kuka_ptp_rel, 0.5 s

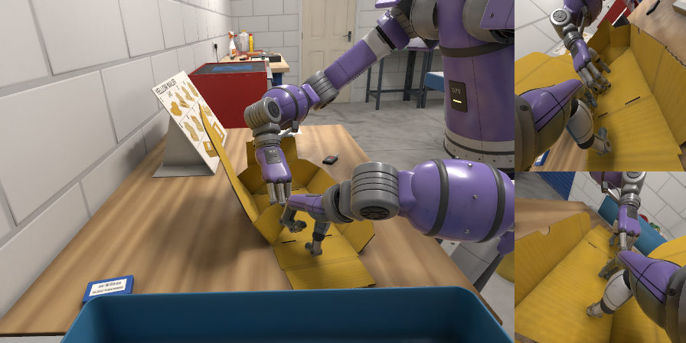R joints 68 22 -59 81 75 -66 -49, 479 10 818, 1 0 -100, 0 100 0, 65, tips 16 10 126, 21 89 126, 4 93 125, -13 99 122. L joints 34 39 -21 99 76 -53 -64, 481 156 818, 30 -15 -94, -31 92 -25, 29, tips 16 -17 107, 16 -77 108, 6 -44 75, -10 -40 67. Torso joints 456. Base. Camera 650 695 1210, -16 -90 -39, -98 19 -4

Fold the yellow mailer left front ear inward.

R: PTP_REL {A1 -0.03, A2 0.10, A3 0.04, A4 0.04, A5 0.09, A6 0.01, A7 -0.09}
R: GRIP(82.3)
R: SET_thumb({thumb_x -0.4, thumb_y -11.7, thumb_z -1.0})
R: SET_index({index_x 0.8, index_y 5.9, index_z -0.6})
R: SET_middle({middle_x 0.0, middle_y 2.8, middle_z -0.1})
L: PTP_REL {A1 -16.69, A2 11.61, A3 12.94, A4 4.52, A5 15.92, A6 1.00, A7 -12.00}
L: GRIP(29.0)
